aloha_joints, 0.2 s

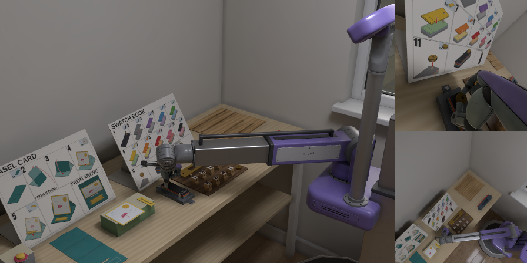R joints -46 93 265 -36 -101 102, 633 454 32, 1 1 -100, 50 -87 0, 3, tips 17 30 104, 18 65 105, 6 32 73, -8 29 66, -17 31 59. Torso joints 500. Base. Camera -493 1775 1135, 53 -72 -45, -81 -59 0
[-0.812, 1.616, 0.265, -0.629, -1.770, 1.787, 0.03, 0.017, 0.030, 0.104, 0.018, 0.065, 0.105, 0.006, 0.032, 0.073, -0.008, 0.029, 0.066, -0.017, 0.031, 0.059, 0.500, 0.000, 0.000, 0.000]

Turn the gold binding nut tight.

[-0.799, 1.612, 0.303, -0.571, -1.958, 2.057, 0.00, 0.018, 0.032, 0.102, 0.019, 0.060, 0.103, 0.006, 0.032, 0.073, -0.008, 0.029, 0.064, -0.016, 0.031, 0.060, 0.500, 0.000, 0.000, 0.000]
